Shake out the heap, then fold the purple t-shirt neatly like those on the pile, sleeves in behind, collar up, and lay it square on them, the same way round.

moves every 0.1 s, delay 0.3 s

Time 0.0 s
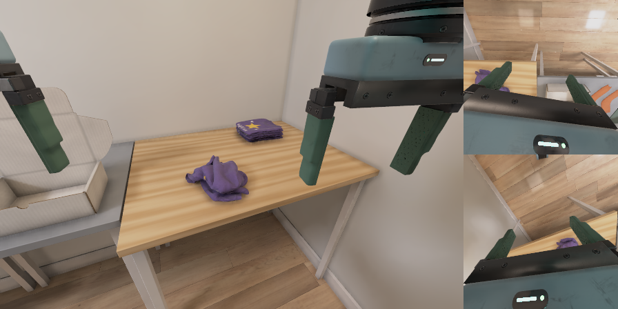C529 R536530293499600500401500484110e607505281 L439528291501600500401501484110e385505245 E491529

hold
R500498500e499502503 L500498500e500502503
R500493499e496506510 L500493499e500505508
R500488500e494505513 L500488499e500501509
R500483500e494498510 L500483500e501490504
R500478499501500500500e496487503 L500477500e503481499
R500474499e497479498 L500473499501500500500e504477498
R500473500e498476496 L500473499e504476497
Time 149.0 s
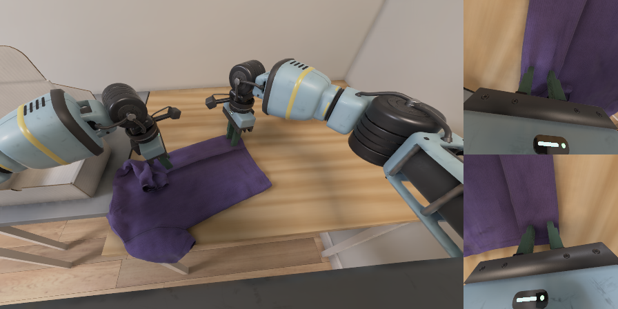C552 R500612353481598492457499590026e568554305 L454613330512599505543500410027e389558276 E495552

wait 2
L500501500
R501502499499500499500
L500502500500500499500
R501502499499501500500 L500501500501501499500
R502502499 L501501501
R503502499 L502500501
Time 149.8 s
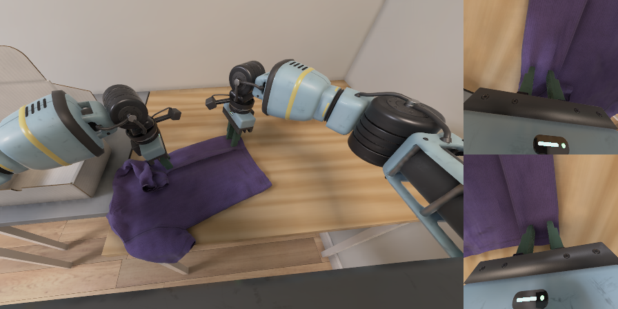C552 R500612353481598491457500590026e568554305 L454613330512599505543500410024e389558276 E495552

R505502499500501500500 L503500502500501500500
R506502499 L505500503
R508502500500502500500 L507500504500502500500
R511502500500503499500 L508500504500503500500
R513502500500504499500 L509500505500503500500
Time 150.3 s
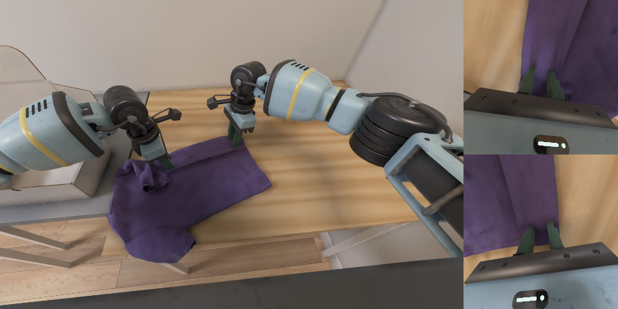C552 R501612352481598491459500591026e569554305 L454613330513599506541500409024e389559276 E495552

R514502500499503500500 L511501506500503500500
R516502500499504500500 L512501507500504500500
R516502500500504500500 L513500507500504500500
R517502500500505500500 L513500507500504500500
R518502499500505499500 L514500507500505500500
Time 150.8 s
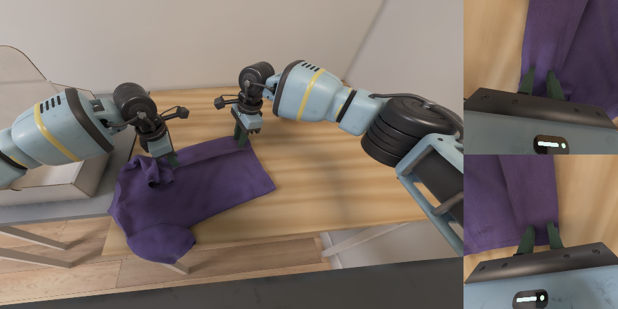C552 R507612352481598492463500593026e575554305 L459613333513599505537500407024e393559279 E495552

R519502499500505499500 L515500508500505500500
R519502500500505500500 L515501508500505500500
R519502499499505500500 L515501508500505500500
R519502499499505500500 L515500508500505500500
R518502499500505499500 L515500508500505500500
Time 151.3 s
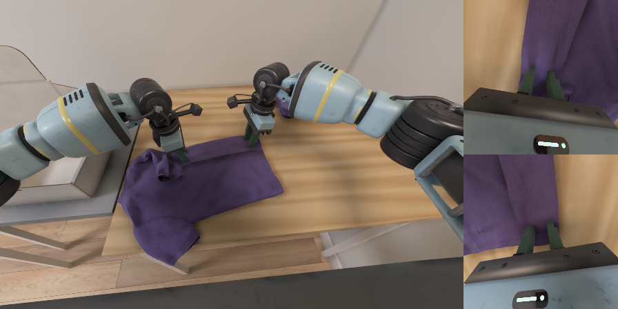C552 R516612352480598494471500596026e584555303 L466613337514599504529500404024e401559284 E495552

R518502499500505499500 L515500508500505500500
R517502499500505500500 L514500507500504500500
R516502499500504500500 L513500507500504500500
R515502499499504500500 L512500507500504500500
R513502499499504500500 L511501506501503500500
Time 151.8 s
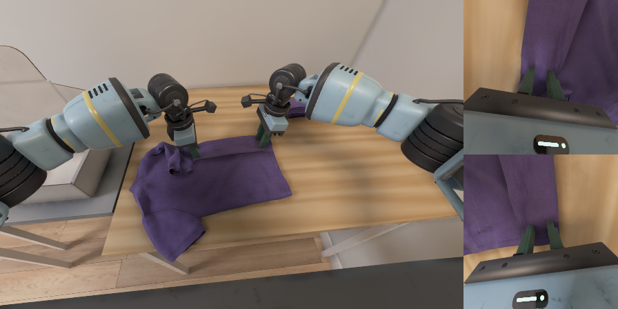C552 R525612352480598496480500598026e592555301 L475613341514599502519500402024e410559288 E495552

R511502499500503499500 L509501505501503500500
R510502499500503499500 L508500504500503500500
R508502499 L507500503500502500500
R507502499500502500500 L506500503500502500500
R505502499 L504500503
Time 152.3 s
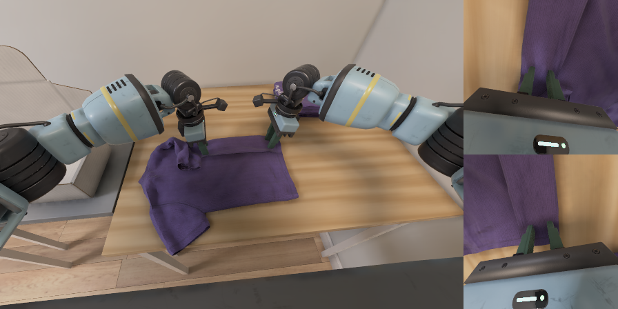C552 R531612351479598497487500599026e598555298 L480613344514599502513500401024e417558290 E495552

R504502500499501500500
R502502500
hold
hold
L499496500500499502505
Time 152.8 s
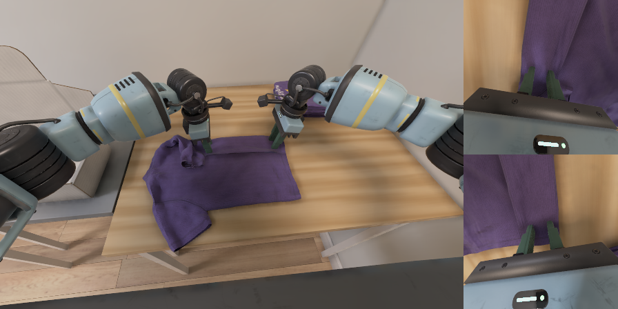C552 R535612351479598498490500600026e601554297 L483613345514599501510500400024e420558291 E495552

L498491499500498504509
L498490499499498505500
L497492498499498505505
L496497497499497506500
L496500497500496507505
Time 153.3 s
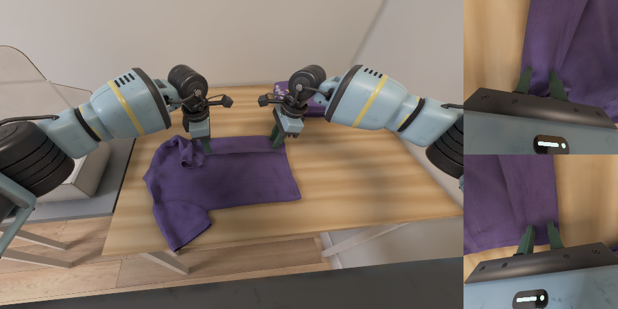C552 R535612351479598497490501600026e601555297 L483611345510599501511500401033e420556292 E495552

L496503496500495508500
L495504495499495508504
L494504495499495507500
L493503495499496507500
L493501496500497505500
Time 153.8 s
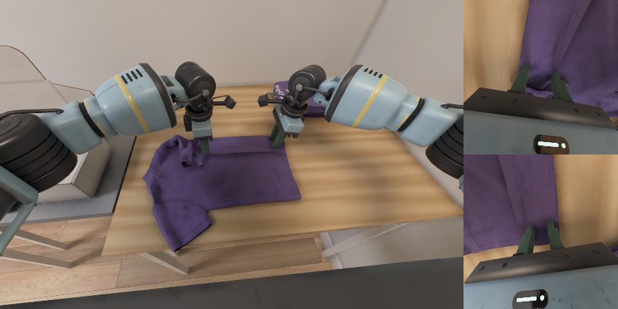C552 R535612351479598497490501600026e601555297 L481610343498600500519501402047e423554293 E495552

L493500497500497502500
L492500498
L491500498500498500500
L490500498500498500500
L490500498500498500500
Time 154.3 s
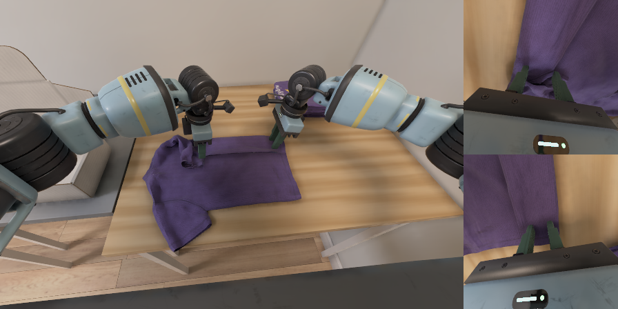C552 R535612351479598497490501600026e601555297 L477611341489599499525502403047e423553293 E495552

L489499498500497500500
L489499498
L490499497500498499500
L490499497500498498500
L490498497500498498500
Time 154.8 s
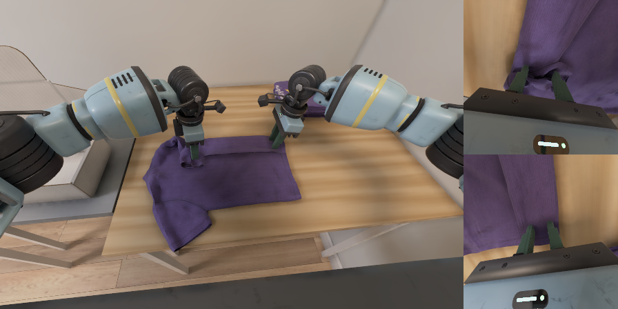C552 R535612351479598497490501600026e601555297 L471611340489599499529502404047e418553292 E495552

L490498497500498498500
L489498497500498498500
L489498496501498498500
L489498496
L489499496500498499500
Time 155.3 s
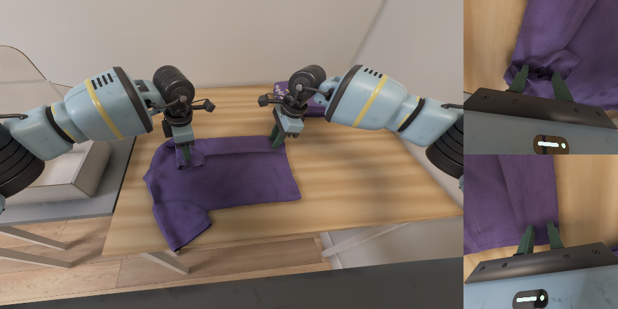C552 R535612351479598497490501600026e601555297 L465610338493600499533502405047e411553289 E495552

L489499497500498498500
L490499497500498498500
L490500497500499497500
L490501496500499497500
L490501496500499497500
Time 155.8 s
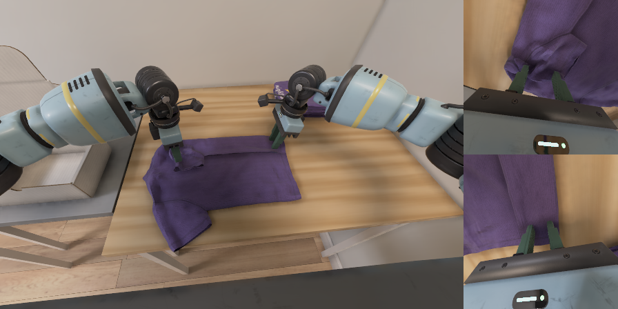C552 R535612351479598497490501600026e601555297 L459609336496600500536502407047e404553286 E495552

L491502497500499496500
L490503497500499496500
L491503497500499496500
L491502497500499496500
L491502497500499497500
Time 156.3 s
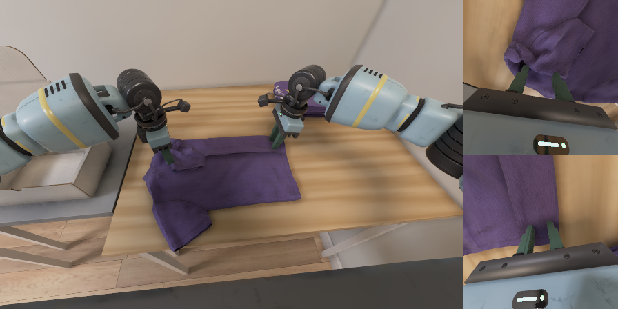C552 R535612351479598497490501600026e601555297 L454609334502600500538499407047e397555282 E495552

L492502497501499497500
L492501497501500496500
L492498496500500497500
L492494496500500498500
L493490497500500498500
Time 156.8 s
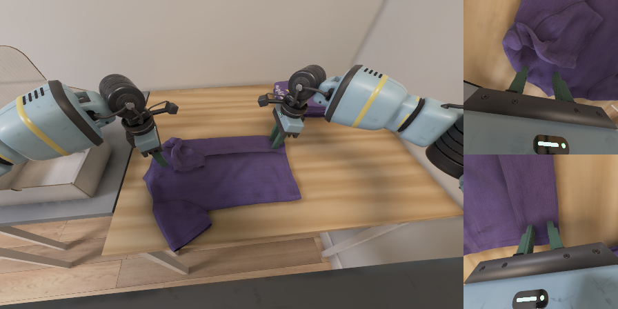C552 R535612351479598497490501600026e601555297 L449610332509600501539498408047e390556278 E495552

L492487497500500497500
L493485496500500497500
L494485496500500498500
L496486497500500498500
L496488498500500498500
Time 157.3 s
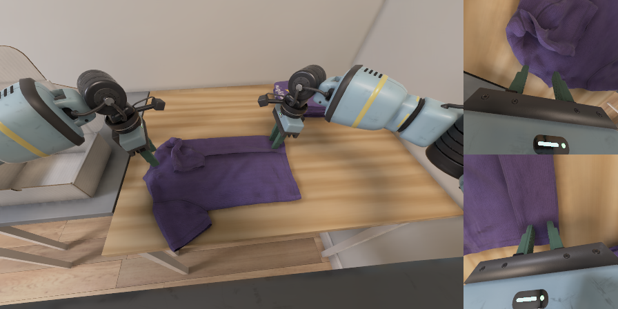C552 R535612351479598497490501600026e601555297 L445605330514599502539496408047e385555273 E495552

L498493499
hold
hold
L506500505500501502497
L513499509500502504494
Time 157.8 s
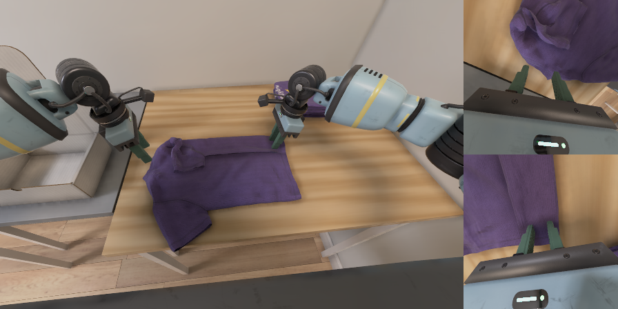C552 R535612351479598497490501600026e601555297 L443600329517598502539495408047e382553271 E495552

L518499512499502506500e521494519
L519499514499502506500e523491520
L521499515500502505500e526494520
L522499515500502505494
L522498516500502506500
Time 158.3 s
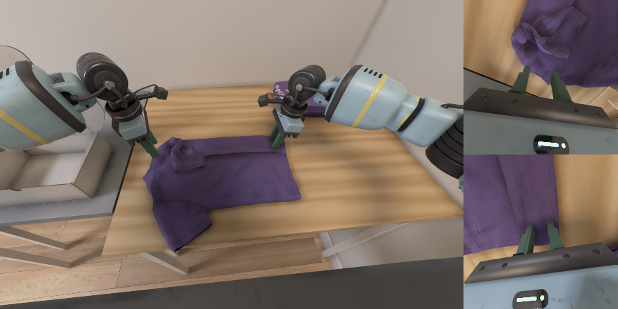C552 R535612351479598497490501600026e601555297 L449599333511599500537496407041e388552276 E495552

L522499516500502506500
L520499514500502505500
L518499512500502505494
L515499510500502505500
L512501508500502505500
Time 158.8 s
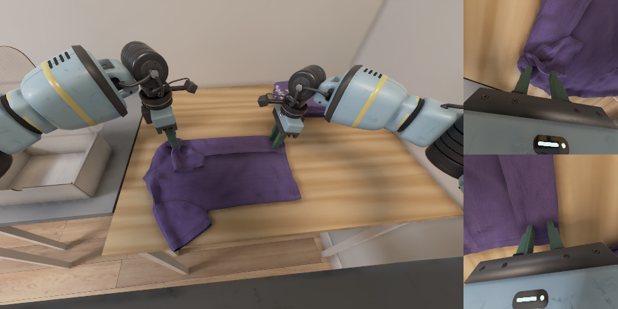C552 R535612351479598497490501600026e601555297 L460599341501600500533500406035e403549287 E495552

L508506506500502504500
L506513505500501504500
L505521504500500503500
L505524503500500503500
L503522502499500503500
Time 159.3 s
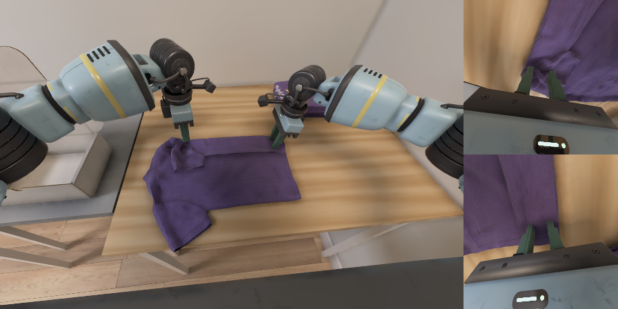C552 R535612351479598497490501600026e601555297 L467600346492600499530502405029e416547292 E495552

L502516501499500503500
L500509500500499502500
L498503500
L494500499501499500500
L492500498
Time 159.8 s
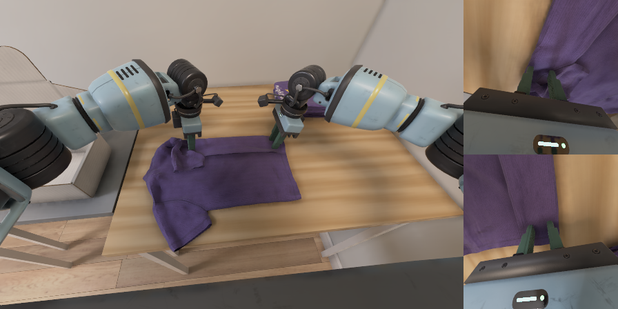C552 R535612351479598497490501600026e601555297 L469610347486599498530502405029e422551293 E495552

L490500498500499500500
L489500498
L489500497500499499500
L489500497500498499500
L490499497500498499500
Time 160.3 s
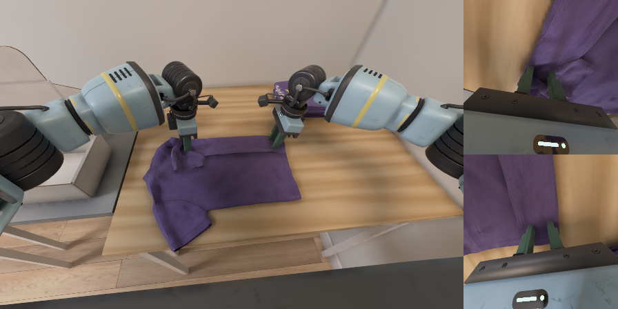C552 R535612351479598497490501600026e601555297 L465611346486599499532503405029e419552292 E495552

L491499497500498498500
L491499496500498497500
L490499495501497496500
L490499494501497496500
L490499494500498497500
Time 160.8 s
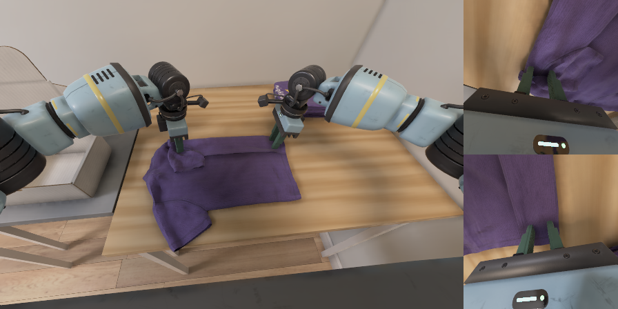C552 R535612351479598497490501600026e601555297 L459611344489599499535503406029e412552290 E495552

L491499495500498497500
L491499495500498497500
L490500494500498496500
L490500494500499496500
L491500495500499497500
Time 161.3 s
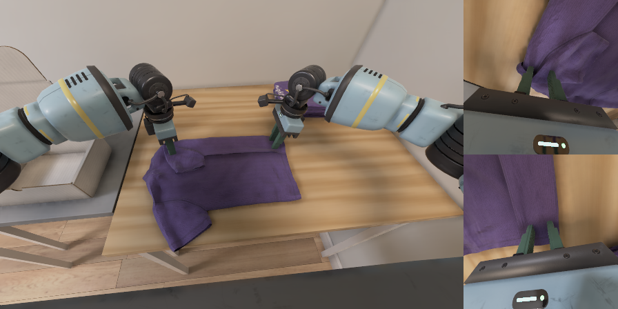C552 R535612351479598497490501600026e601555297 L454610341495600500539501408029e404553286 E495552

L492500496501499497500
L492501496501499497500
L492500495500499497500
L493500494500499496500
L494500494500499496500
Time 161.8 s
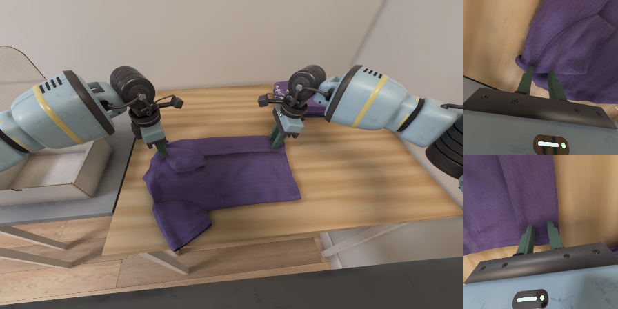C552 R535612351479598497490501600026e601555297 L449610338502600501541500409029e396554282 E495552

L494497494500500497500
L494493493500502498500
L495489492500503498500
L496485491500503498500
L496483491501503498500
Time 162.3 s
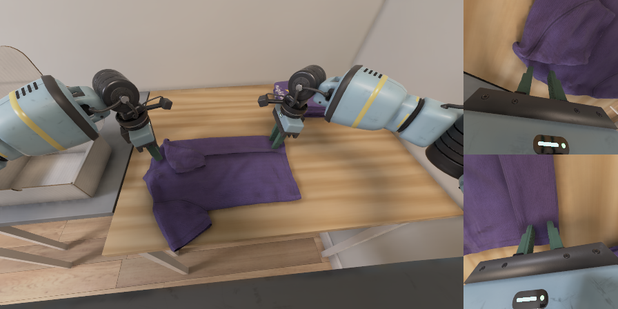C552 R535612351479598497490501600026e601555297 L445609335508600501542497409029e390554277 E495552

L497482492501503498500
L498484493500503497500
L499486495
L499492497500501499500
hold
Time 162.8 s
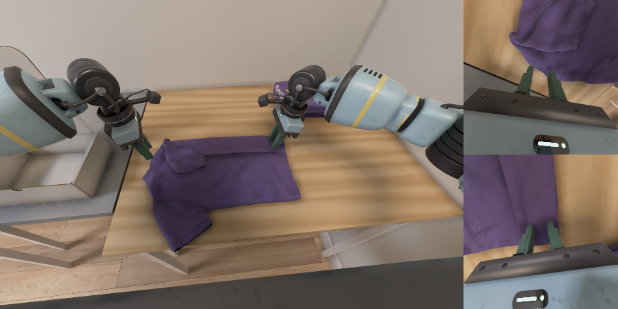C552 R535612351479598497490501600026e601555297 L443600330512599502536497407029e384552273 E495552

hold
hold
hold
R501497500500500499500 L505501492500499501503
R502492499 L510501484500497502500
R502487499501500498500 L512500479500497502500
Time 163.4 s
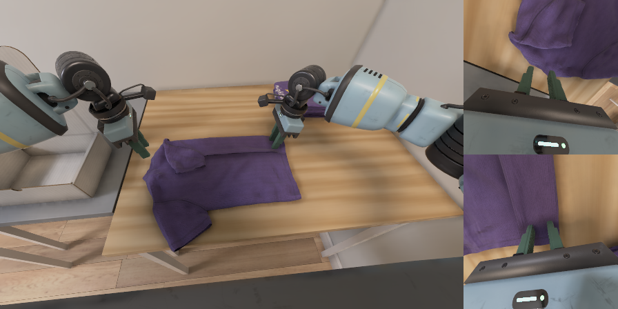C552 R535612351479598497490501600026e601555297 L443597329514599502535497406029e383550272 E495552

R502485498 L513500477500497502500
R501487498 L515501474500496502500e498497499
R501491497500501498503e502492500 L516502473500496502504
R502494494501500497500e504491499 L517501472501497502500
R502497490501499497503 L518501471501497502500
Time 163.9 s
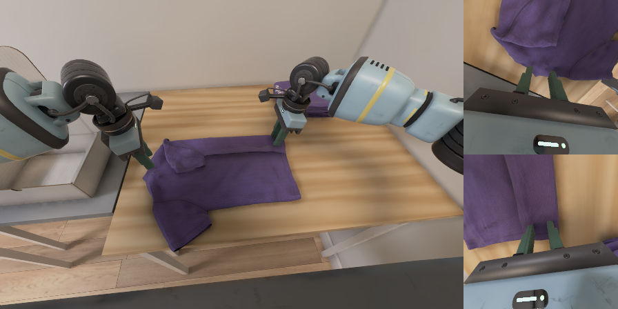C552 R536607350482598498491500600026e602552297 L448597319510599502540498408032e382551271 E495552

R504500484501499498500 L519502470500497502500
R504498480502500498500 L519502470500497502503
R504499475501500497500 L518502470500497502500
R504499470501500497504 L517502471500496502500
R505499467501500497500 L517502472500496502500
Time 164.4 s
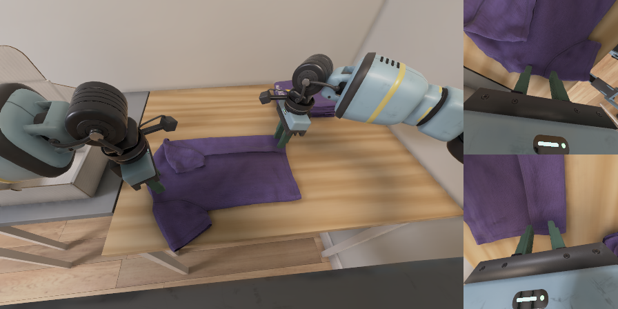C552 R537605344486599500490498599030e605549296 L458598303506600504546501411039e383550272 E495552

R506499466501499497500 L516502474500497502503
R505499466501499497500 L514503476500497503500
R505499467501499497504 L513503479500497503500
R505500468501500497500 L511503482500497502500
R504500470501500498500 L509503485500496502503
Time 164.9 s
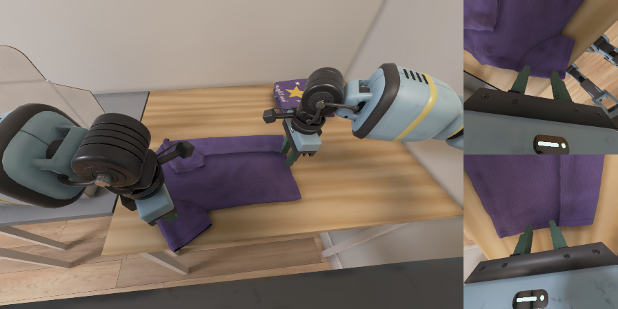C552 R540604327491600503489496599034e613548291 L467599288502600505551504414042e389552277 E495552

R503499473501499498500e507496495 L507503489500496502500e511499507
R503499478501499497504 L505503493500497502500
R503500484501500497500 L503505496
R502501489501500497500 L502508498
R501503494 L501510499
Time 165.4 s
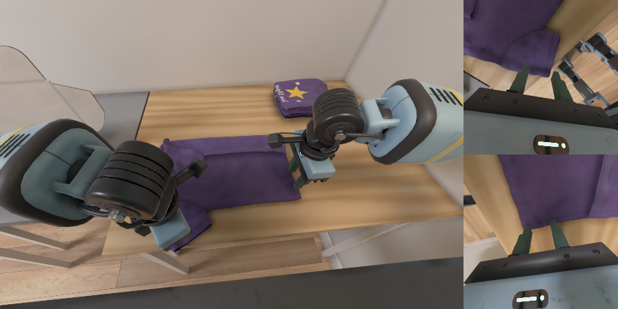C552 R542604311496600506488494599042e618548287 L472601280497600506557506418045e397554283 E495552

R500506497 L501512499
R500510498 L501515499
R500513498 L501516499
R500515499 L501515500
R500516499 L501515500
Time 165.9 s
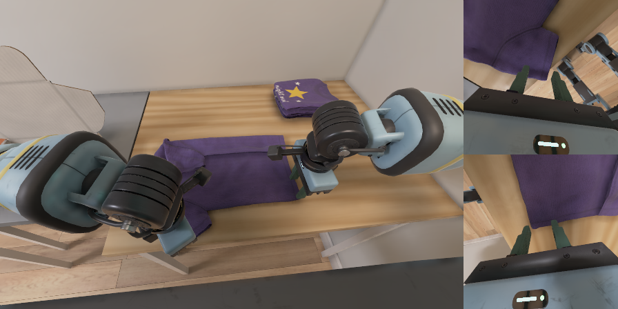C552 R543605307500600507488493599042e619548286 L473605278496600505557507418045e399556283 E495552

R500514500 L501513500
R500512499 L500510499
L500505500
R500503500 L500502500
hold
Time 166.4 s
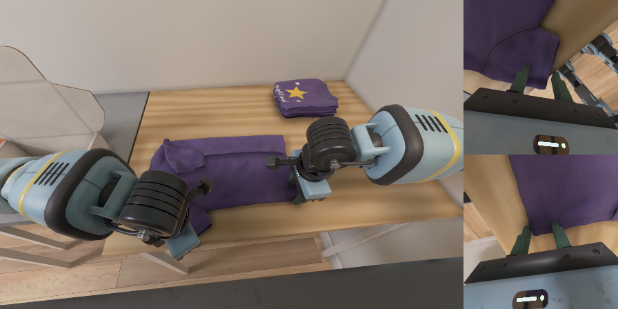C552 R543614306500600507488493599042e619552286 L474614278496600505557507418045e399561282 E495552

hold
R500503501500500500492 L499502501500500500494
R500503502500500500490 L499502502500500500487
R499503505501500500490 L498501503
R499503505501500500490 L497501505500499501490
R499503505 L497501505500499501490
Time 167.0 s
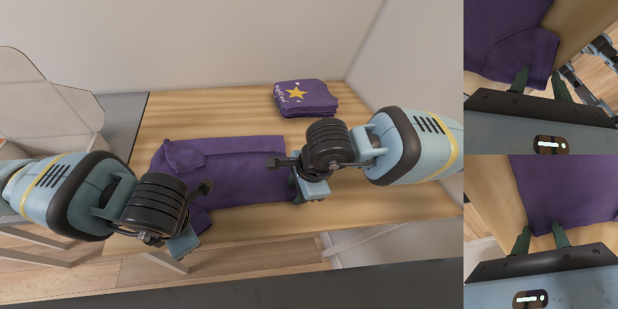C552 R543614306500600506487494599037e618552286 L474615278497600505557506418043e399562282 E495552

R500503503500500500494 L498501503500500500496
R500503504 L498501503
R500503503500500500494 L498501503500500500492
R500503503 L498501503
R500503502500500500497 L499501502500500500496
